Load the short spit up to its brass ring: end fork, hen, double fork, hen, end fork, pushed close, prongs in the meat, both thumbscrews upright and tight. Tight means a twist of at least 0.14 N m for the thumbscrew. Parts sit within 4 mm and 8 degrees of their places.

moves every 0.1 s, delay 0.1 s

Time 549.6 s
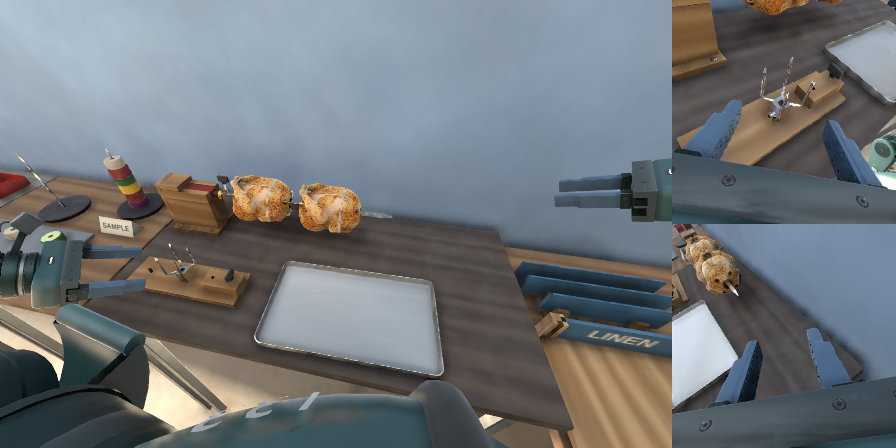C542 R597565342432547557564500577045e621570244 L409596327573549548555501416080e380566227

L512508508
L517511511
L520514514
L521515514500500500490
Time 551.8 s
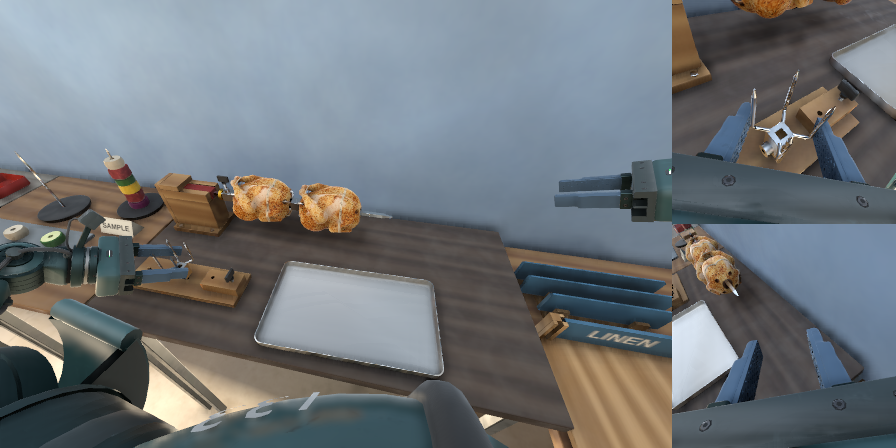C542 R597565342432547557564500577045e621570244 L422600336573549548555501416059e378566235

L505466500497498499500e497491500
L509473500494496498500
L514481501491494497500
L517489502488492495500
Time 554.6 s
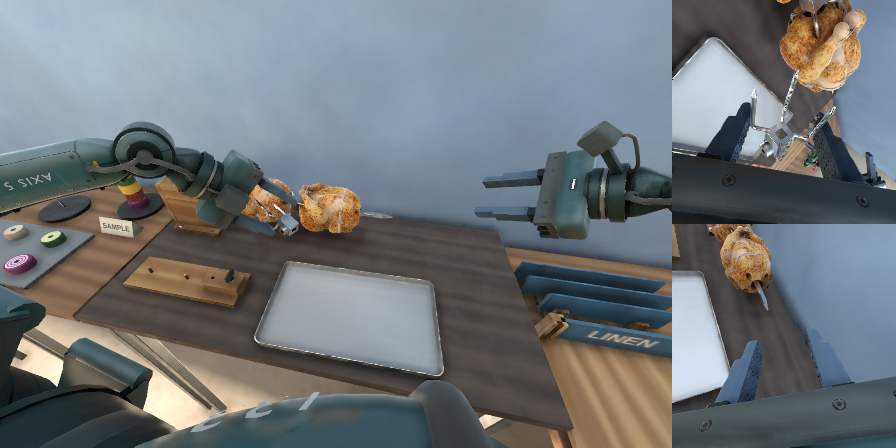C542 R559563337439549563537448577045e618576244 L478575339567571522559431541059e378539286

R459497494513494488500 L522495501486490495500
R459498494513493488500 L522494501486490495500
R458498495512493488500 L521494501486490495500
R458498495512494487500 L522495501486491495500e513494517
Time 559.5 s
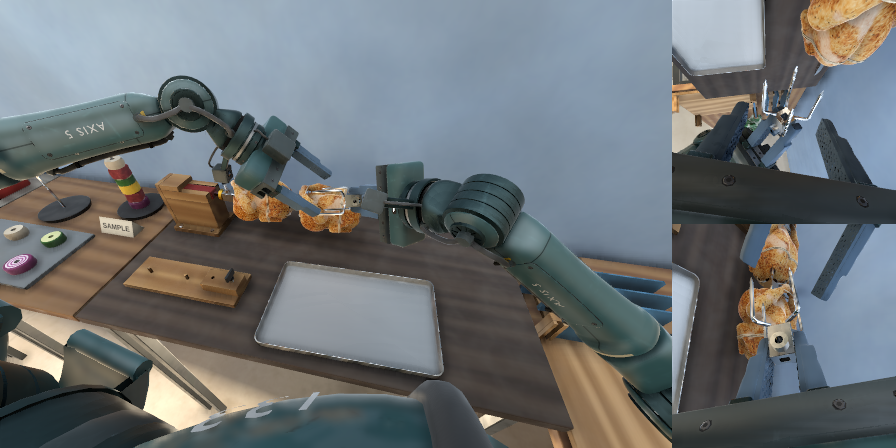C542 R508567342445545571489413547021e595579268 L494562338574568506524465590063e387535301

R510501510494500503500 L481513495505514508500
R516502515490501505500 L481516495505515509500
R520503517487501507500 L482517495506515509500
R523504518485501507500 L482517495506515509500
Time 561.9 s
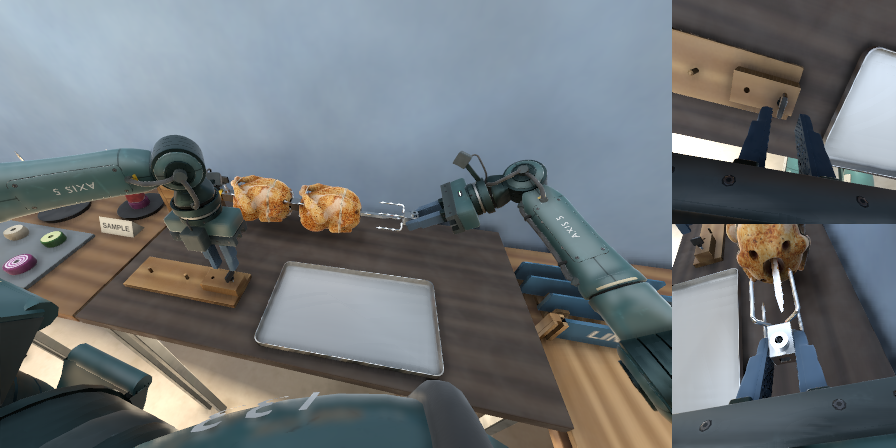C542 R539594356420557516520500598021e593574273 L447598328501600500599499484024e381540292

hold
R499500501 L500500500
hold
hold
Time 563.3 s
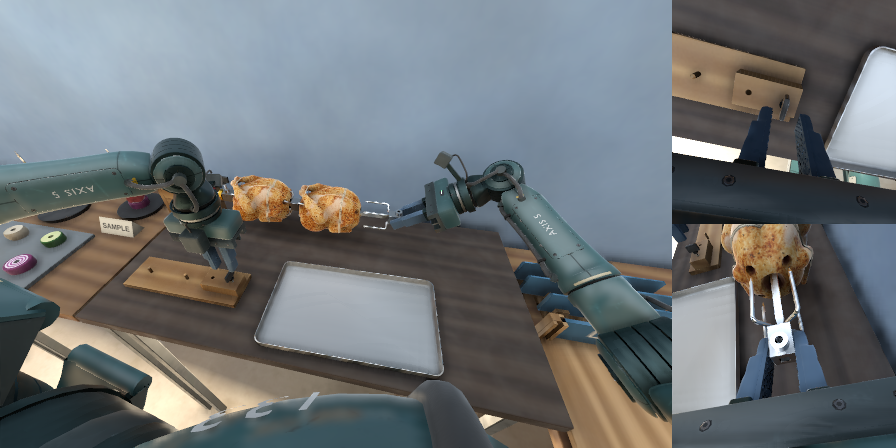C542 R531595358420557517520500598021e588574276 L447598329501600501598500482024e381540292

R478500505e485501506
R477499505
R479499504
R483499503
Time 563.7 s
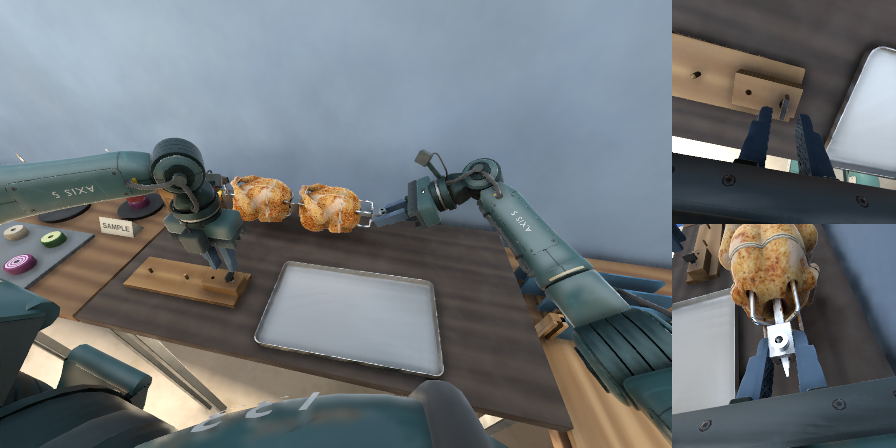C542 R522595360420557517520500598021e582574278 L447598329501600501598499482024e381540292

R488500502
R492500501
R495499501
hold
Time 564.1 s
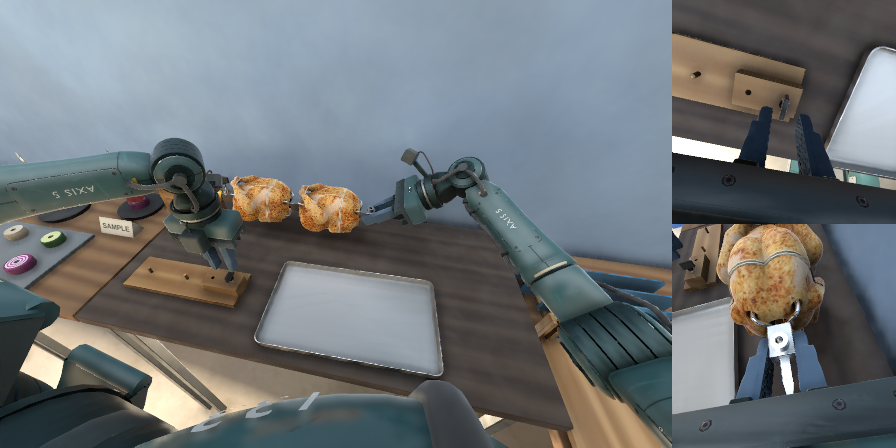C542 R517595361420557517521500598021e579573280 L447598329501600501598500482024e381540292

L499500500
hold
hold
R498500500500500500510
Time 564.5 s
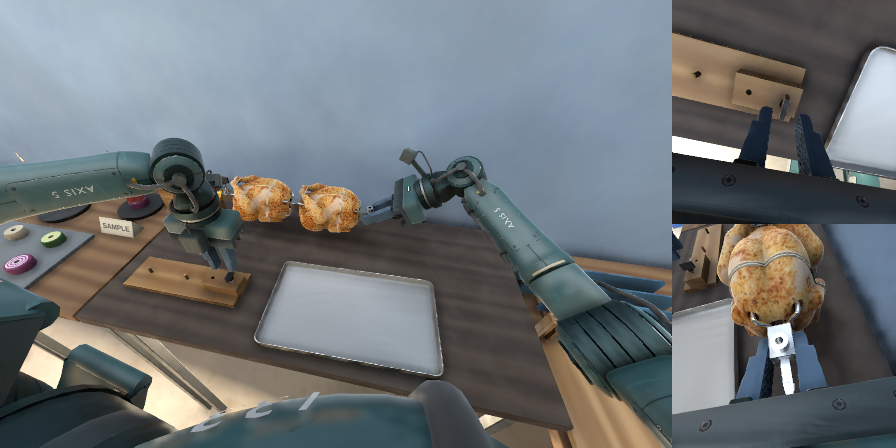C542 R516595361420557517520500598021e579573280 L447598329501600501598500482024e381540291

R498500500500500500509
hold
hold
R501500499500500500510
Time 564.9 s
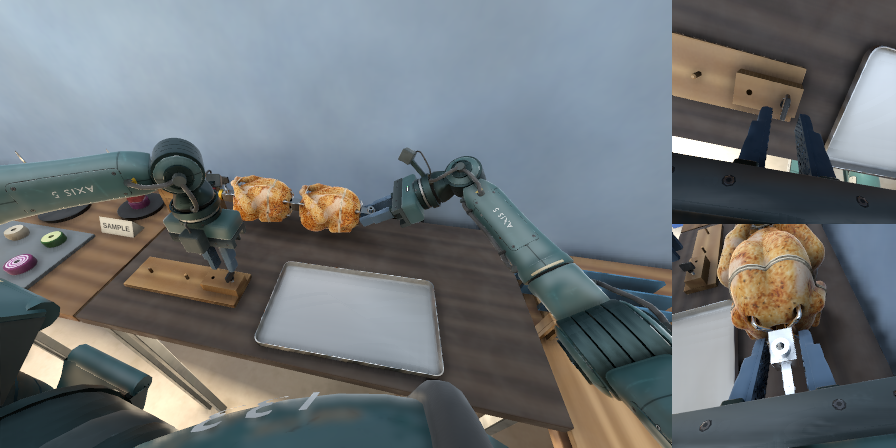C542 R516595361420557517520500598030e579573280 L447598329501600501598499482024e381540291

R505497499 L500502500
R511494498 L500505500
R518489497 L500510500
R524484496 L500514500500500501494
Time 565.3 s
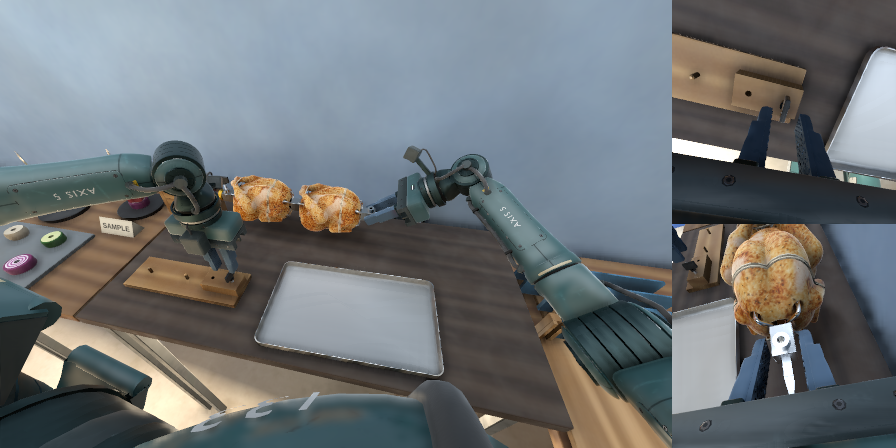C542 R519594361420557517520500598034e580573280 L447600329501600501598499482024e381540291

R530478494 L500515499
R534476493 L500513500500501500500
R535475492 L500509500
R535475492 L500505500
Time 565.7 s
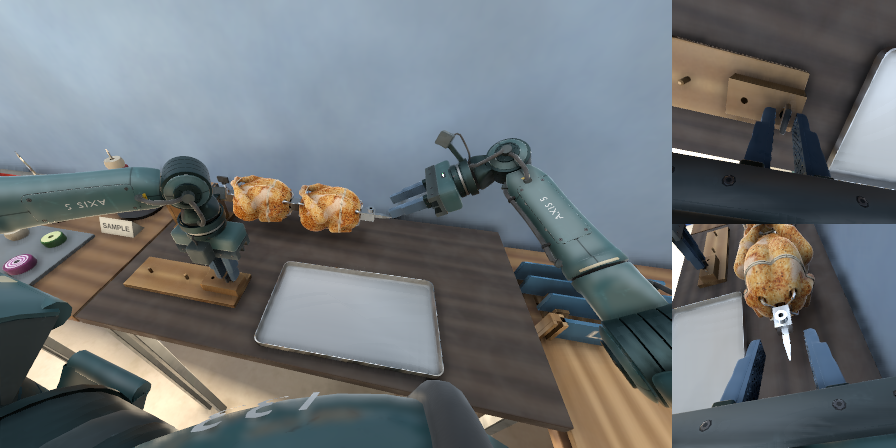C542 R532584358420557517521500598040e588570277 L447605329500600501598500482018e381541292

R531477493 L500502500
R526481494
R518487496
R511492498
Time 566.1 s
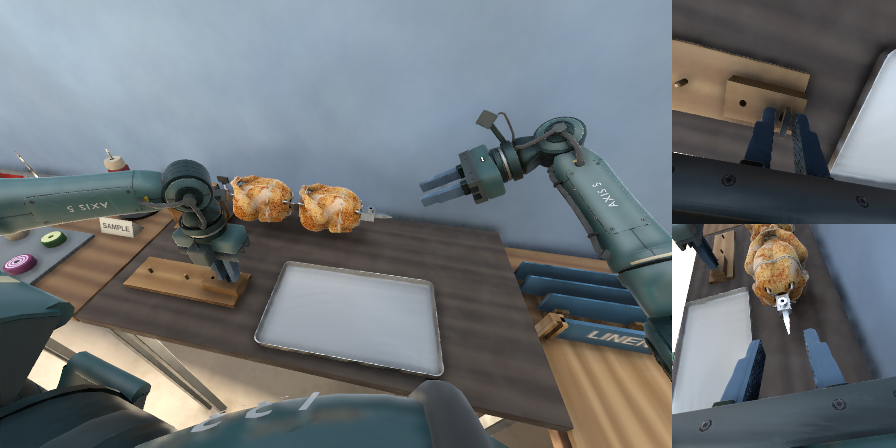C542 R545575355420557517521500598040e596566275 L447606329500600501598500481018e382541292

R506497499
R502499500
hold
L500500500500500500482
hold
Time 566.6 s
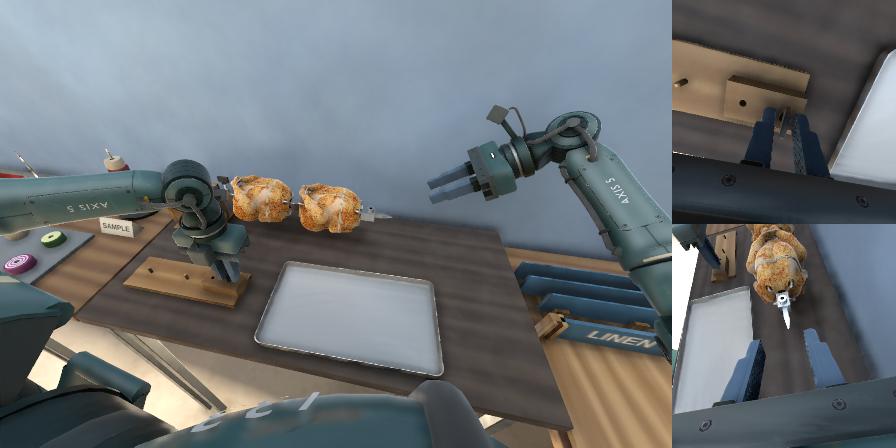C542 R547574355420557517520500598040e597565275 L447606329500600501598500481018e382541292

hold
hold
hold
hold
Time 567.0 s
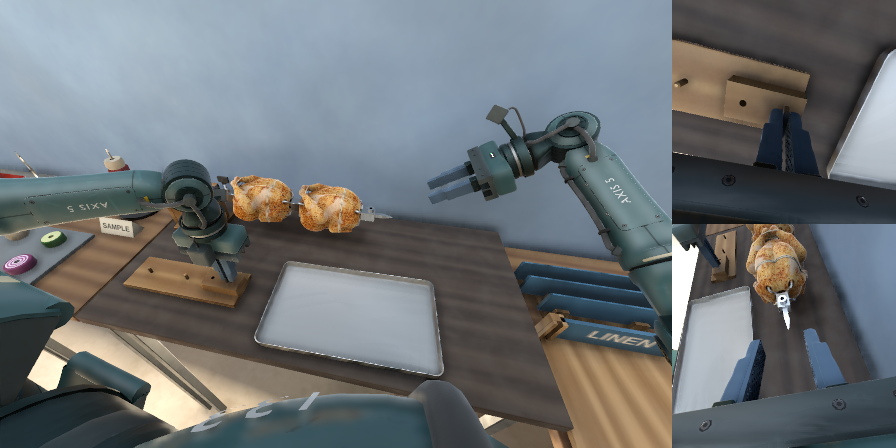C542 R547574355420557517521500598040e597565275 L447606329500600501598500481005e382541292

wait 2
L500496500
L500490500
L500480500
L500473500
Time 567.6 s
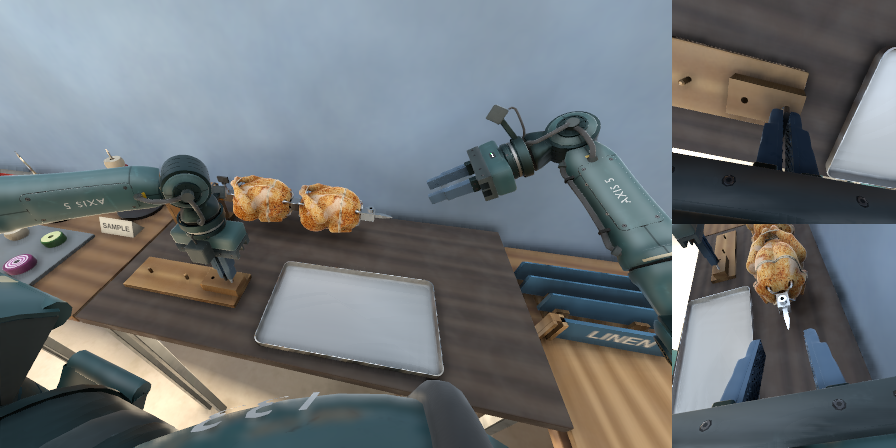C542 R547574355420557517520500598040e597565275 L447603328500600501598500481005e381541292

Re500500500 L502468501500498500500e501492502
L506466503500496500500
L513468506500493500500
L519474508499489500500
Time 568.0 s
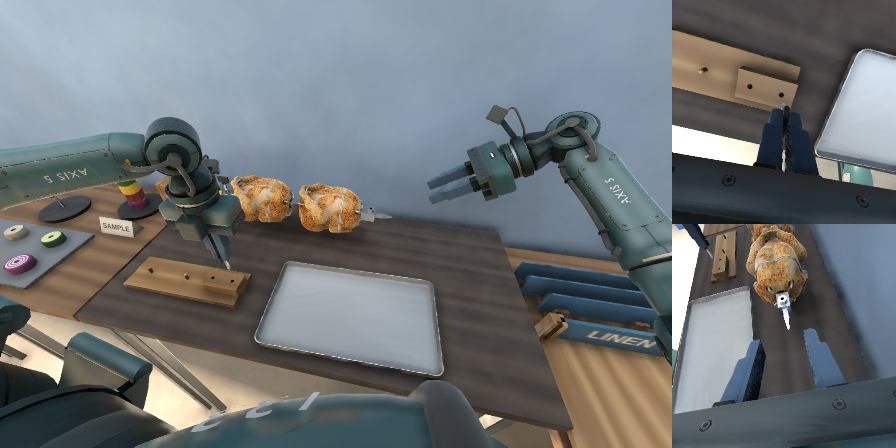C542 R547574355420557517520500598040e597565275 L448590329500600501599500486005e382538293

L525480511500486500500
L530483513500483500500
L532486513500482500500
L531487514500482500500e527487526
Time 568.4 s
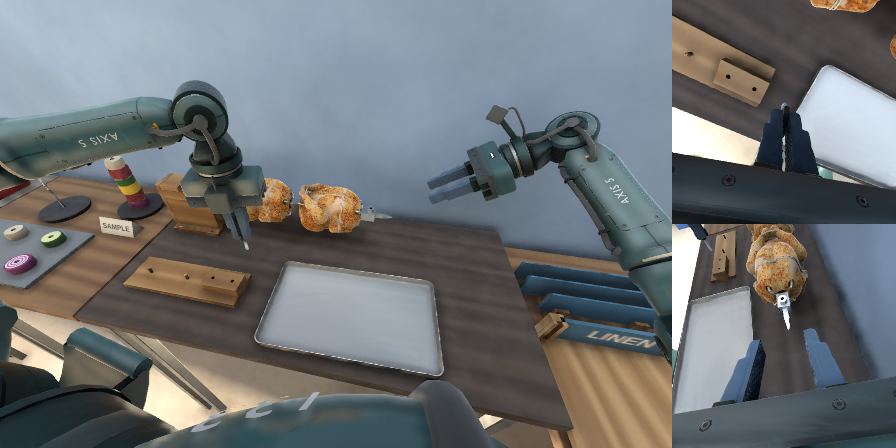C542 R547574355420557517521500598040e597565275 L459581334500600500600500508005e389535303

L531488514500482500500
L531489514501482500500
L532490514501482500500
L532491514500482500500
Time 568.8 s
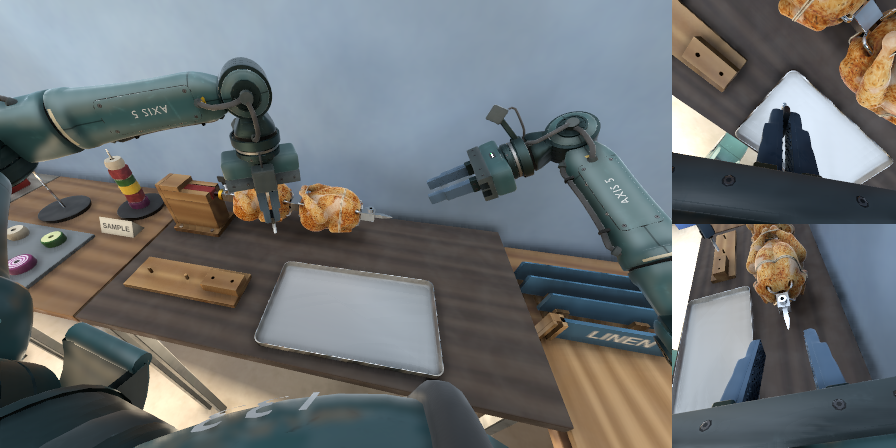C542 R547574355420557517521500598040e597565275 L473576340500600501594500534005e401530314

L531492513500482499500
L531493513500482499500
L531494514501482500500
L532495514501482500500
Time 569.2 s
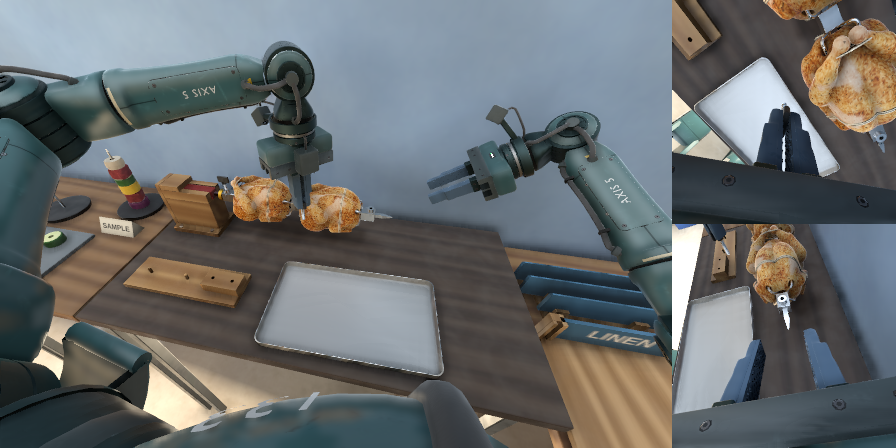C542 R547574355420557517521500598040e597565275 L486573346500600500582500558005e414527321

L531496514500483500500
L531496514500483500500
L531498513500482500500
L531499513501482499500
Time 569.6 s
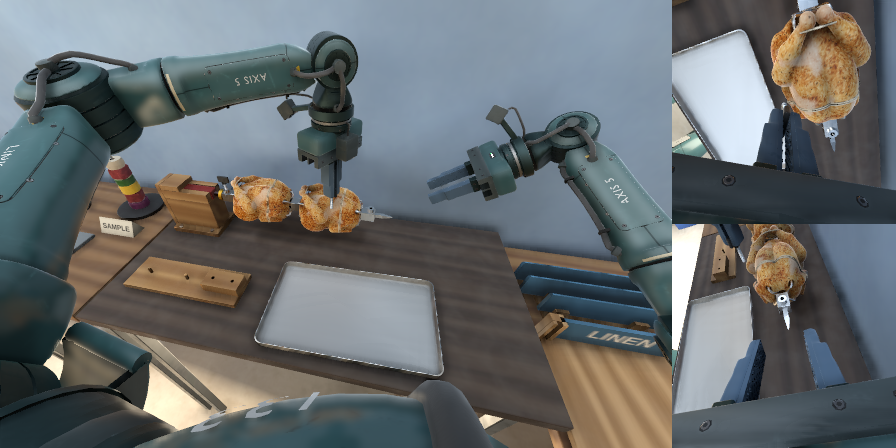C542 R547574355420557517521500598040e597565275 L500571352499600500564500577005e428525326

L531500513501482499500
L531501514501482500500
L527503512500485500500
L523505510500487500500
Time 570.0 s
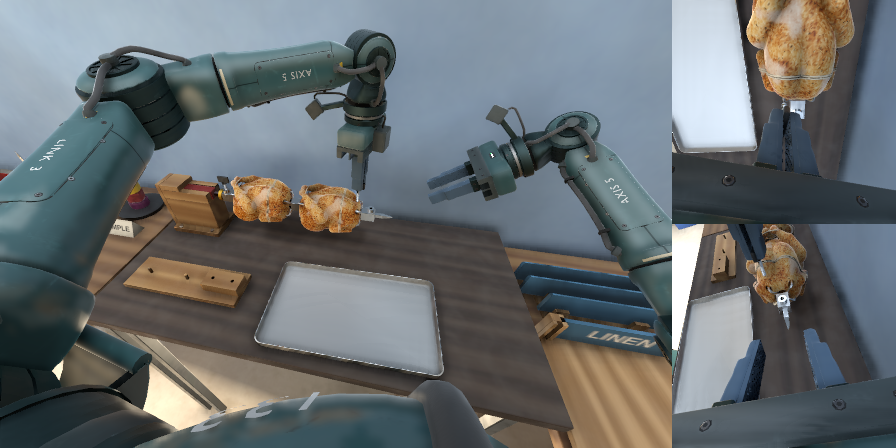C542 R547574355420557517521500598040e597565275 L513571358500600500541500591005e443524329

L515507507501491500500
L509508504501495500500
L504506502500498499500
L502504501
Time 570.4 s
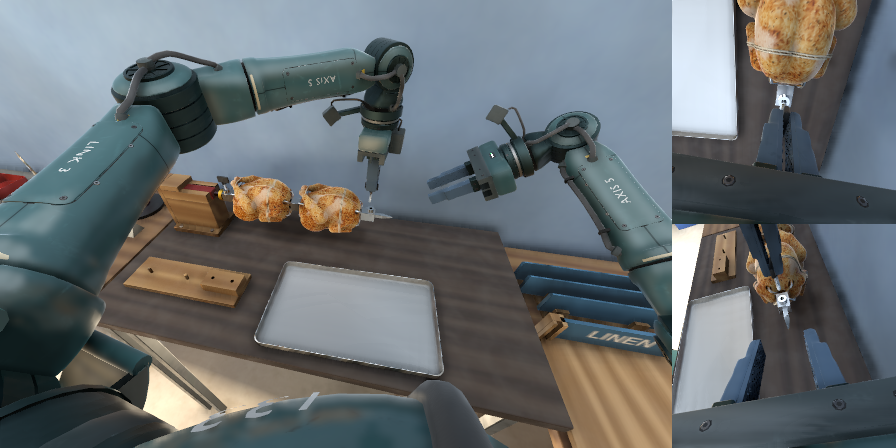C542 R547574355420557517521500598040e597565275 L519574360500600501530499595005e451525329

L500502500
hold
L500501500
hold
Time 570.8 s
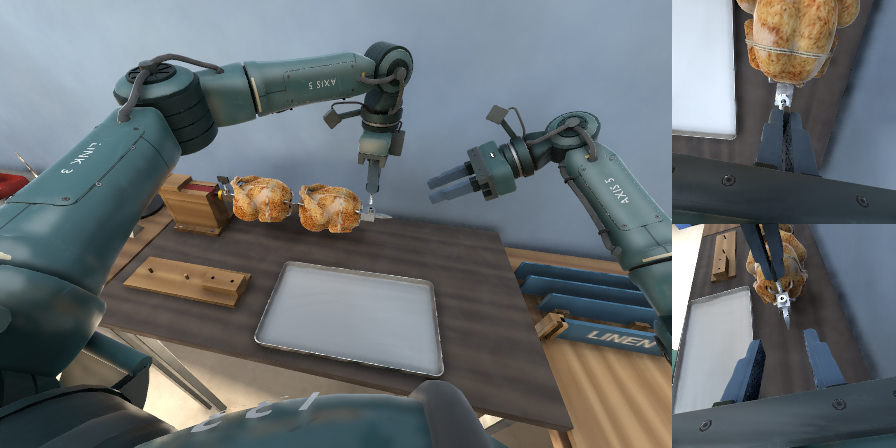C542 R547574355420557517520500598040e597565275 L519575360500600500530499595005e451526329

hold
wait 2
L500502499
L501504499
L501505499
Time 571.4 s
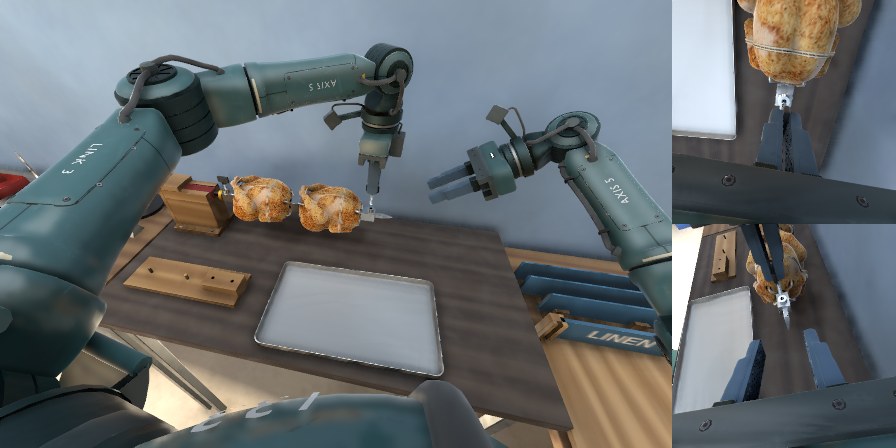C542 R547574355420557517520500598040e597565275 L519575360500600500530500595005e451526329

L500505500
L500505500
L500505500
L500505500
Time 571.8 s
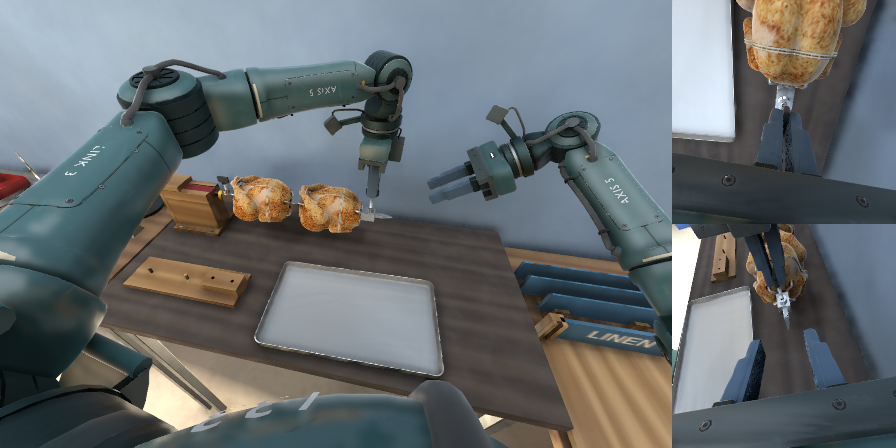C542 R547574355420557517520500598040e597565275 L520578360500600500530500595005e451527329

L500506500
L500506500
L500505500
L500504500
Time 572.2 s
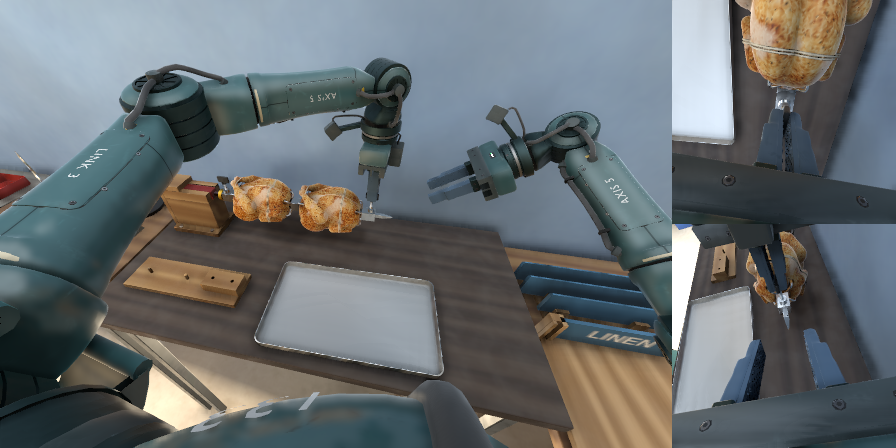C542 R547574355420557517520500598040e597565275 L520580360500600500530500595005e451528330

L500504500
L500500500
hold
hold
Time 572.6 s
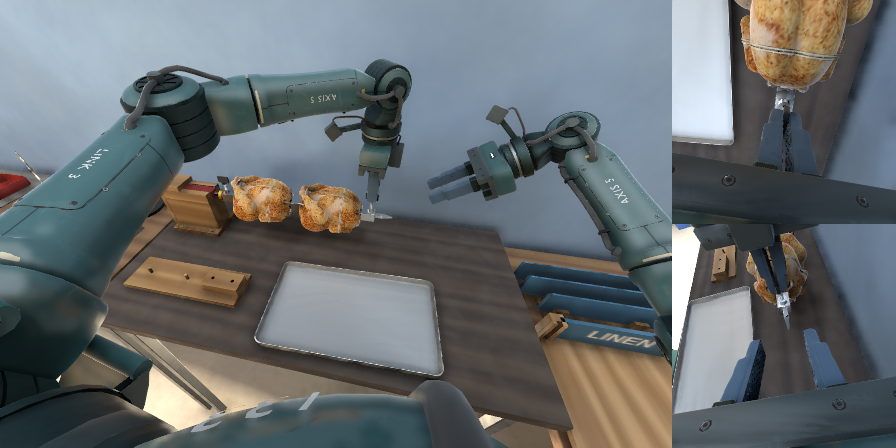C542 R547574355420557517521500598040e597565275 L520580360500600501530499595005e451528330

hold
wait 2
L500500500500523500500
L500500500500546501500
L499500500500555501500
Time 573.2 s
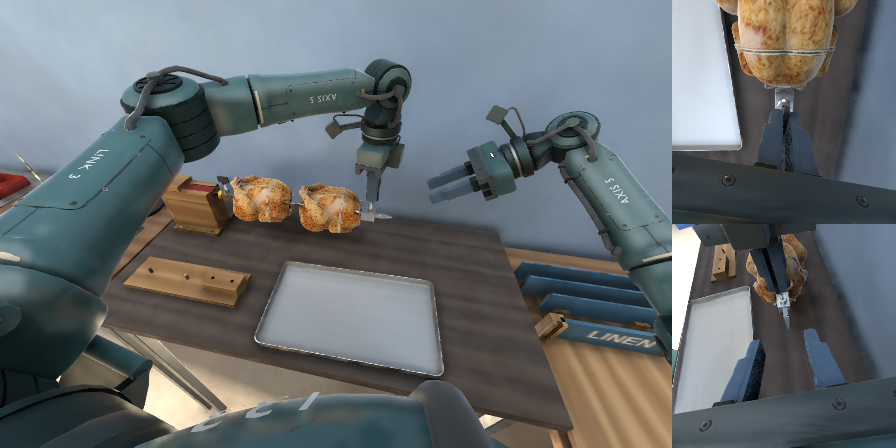C542 R547574355420557517521500598040e597565275 L520580360500600501551499586005e451528330

L499500500500554500500
L499500500500555500500
L500500500500557501500
L500500500500557501500
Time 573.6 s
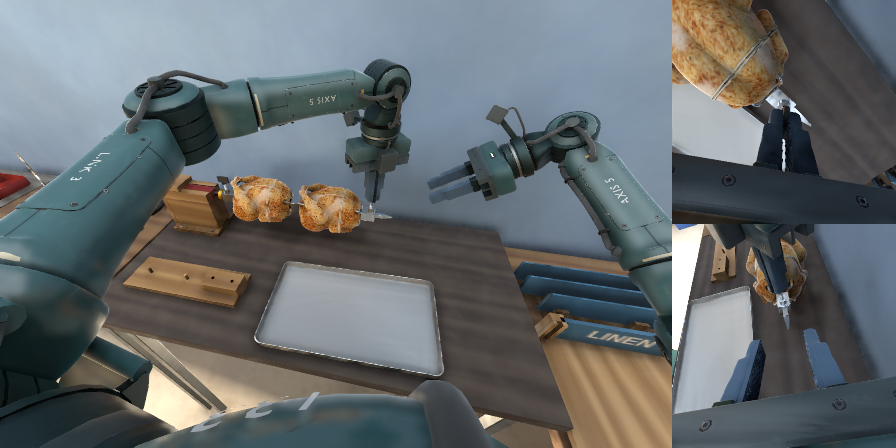C542 R547574355420557517521500598040e597565275 L520580360500600501597499523005e451530330

L500500500500556501500
L500500500500555500500
L500500500500556500500
L500500500499556500500
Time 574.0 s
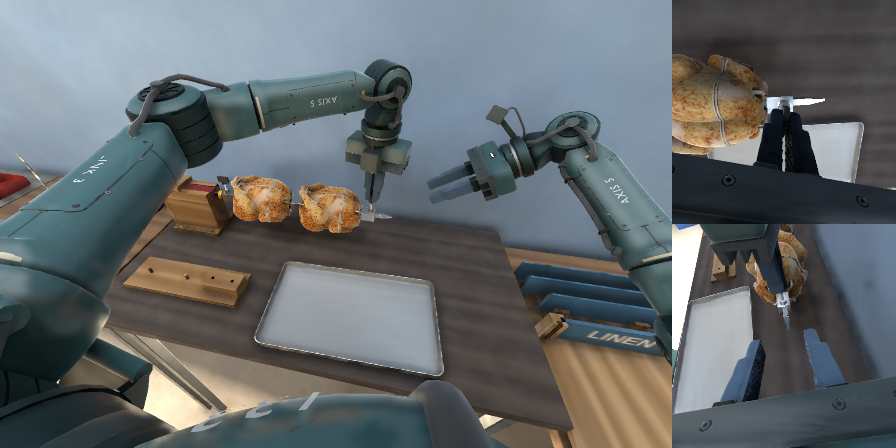C542 R547574355420557517521500598040e597565275 L520580360500600501583501444005e451531330

L500500500499556501500
L500500500500556501500
L500500500500556500500
L500500500500556500500
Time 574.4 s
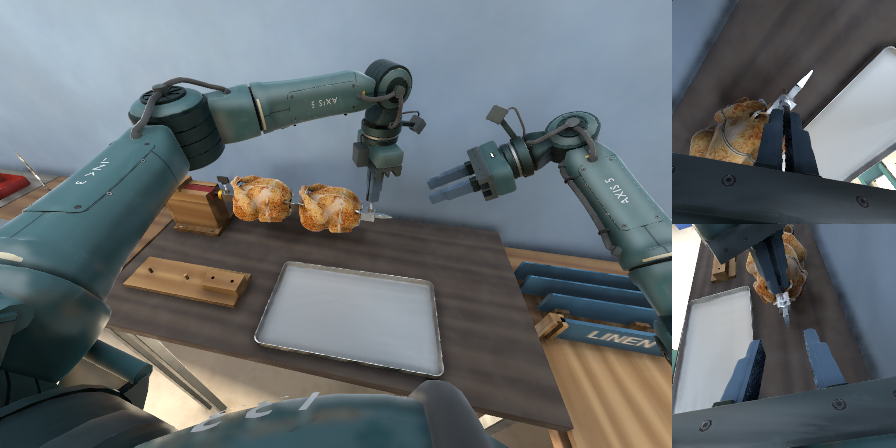C542 R547574355420557517521500598040e597565275 L520580360500600501516501401005e451532330

L500500500499556500500
L500500500499556501500
L500500500500556501500
L500500499500556500500
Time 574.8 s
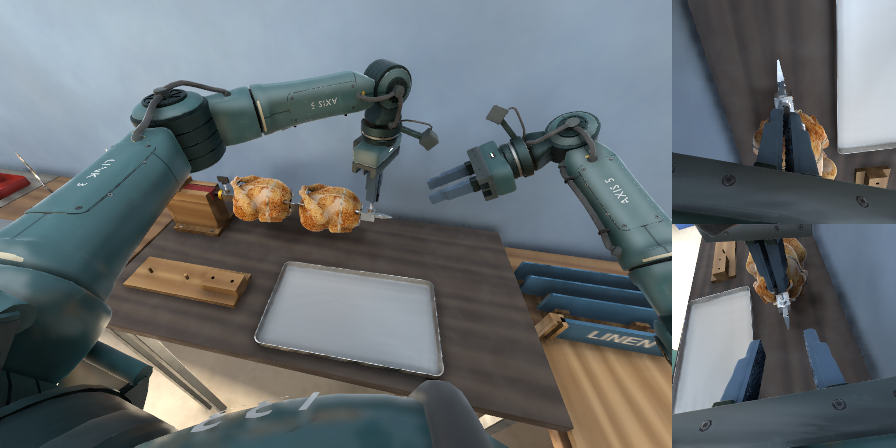C542 R547574355420557517521500598040e597565275 L520580360500600500438500421005e451532330

L499500500500556500500
L500500500500555500500
L500500500499556501500
L500500500499556501500
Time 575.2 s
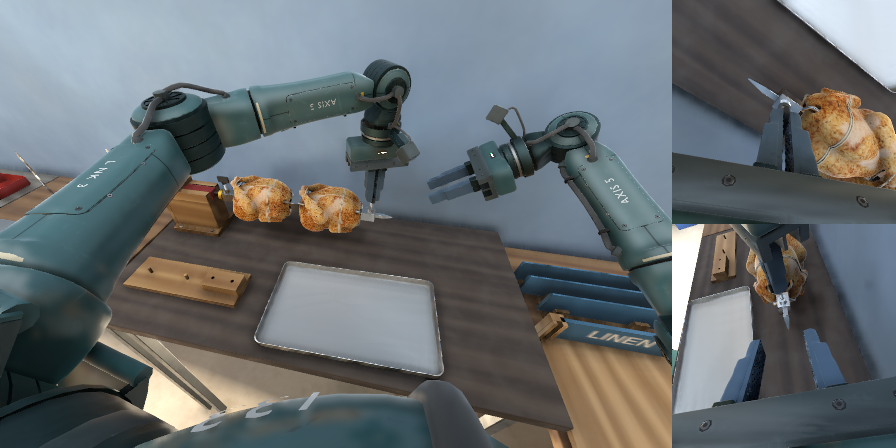C542 R547574355420557517520500598040e597565275 L520580360500600501400500492005e451533330

L500501500500556500500
L500500499500556500500
L500500499500553500527
L500501500500533500500
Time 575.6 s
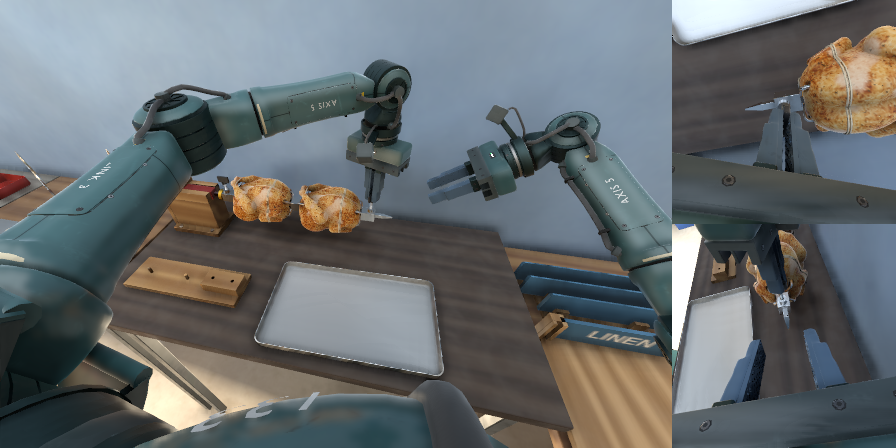C542 R547574355420557517521500598040e597565275 L520580360500600501426500568005e451534330

L499500500500512500500
hold
L500500500
hold
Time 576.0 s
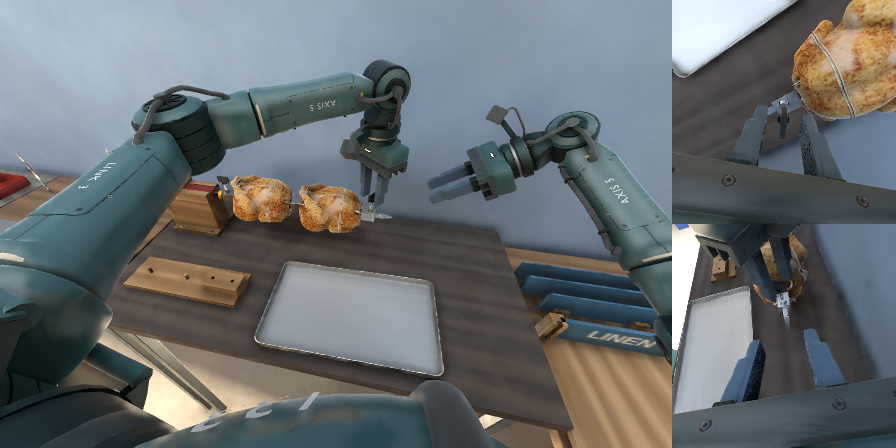C542 R547574355420557517520500598040e597565275 L519580360500600501441500581032e451534330

L500500500500496500500e501495500
L500500500500478500500
L500500500500458500500
L500500500500448500500
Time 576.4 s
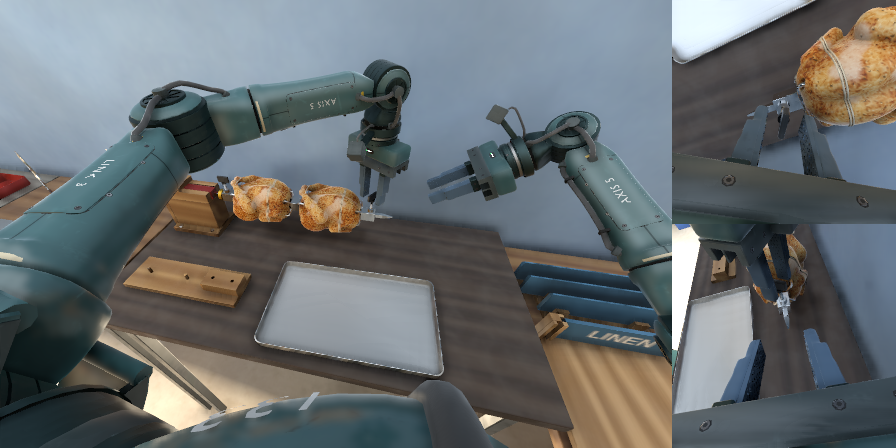C542 R547574355420557517521500598040e597565275 L519580360500600501425500566032e451533330

L500500500500446500500
L500500500500445500500
L500500500500446500500
L500500500500446500500
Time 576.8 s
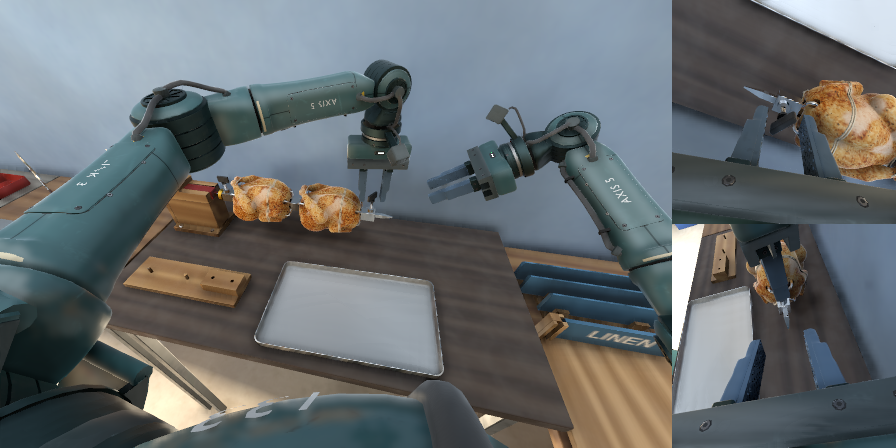C542 R547574355420557517520500598040e597565275 L520580360500600500400500492032e451532330

L500500500501446500500
L500500500501445500500
L500499500500446499500
L500500500500446499500
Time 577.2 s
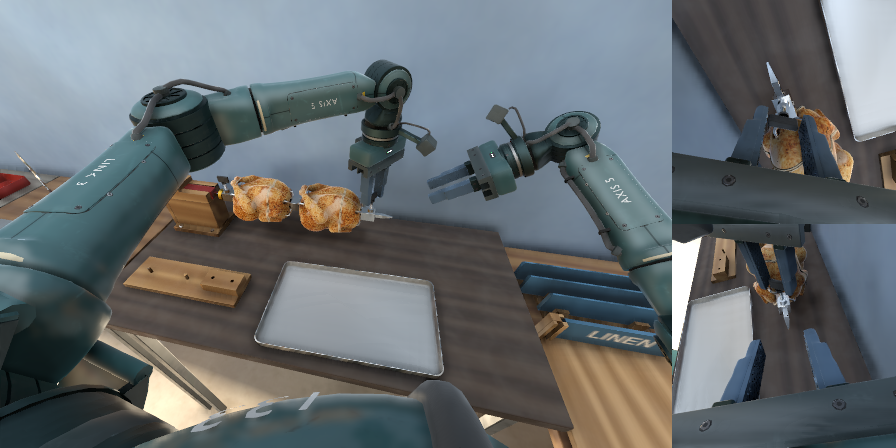C542 R547574355420557517520500598040e597565275 L520580360499600501436500423032e451532330

L500500500500446500500
L500500500501445500500
L500500500501446500500
L500500500500446500500
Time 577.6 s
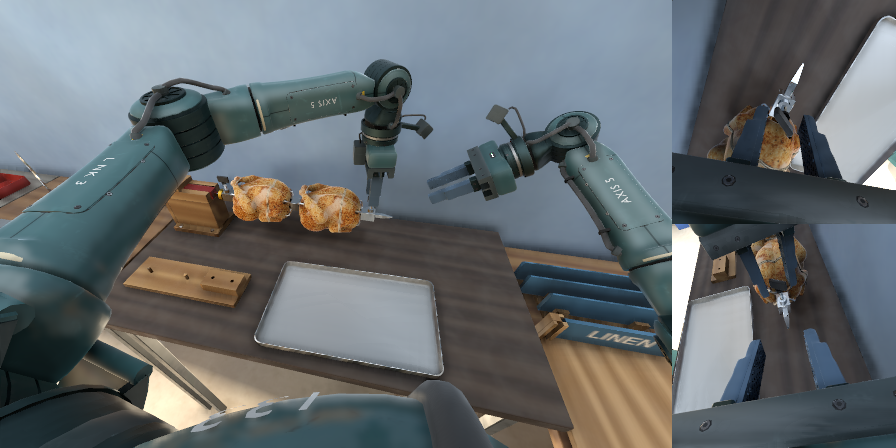C542 R547574355420557517520500598040e597565275 L519580360500600501510501401032e451532330

L500500500500445499500e500495500
L500500500501446499500
L500500500501446500500
L500500500500445500500
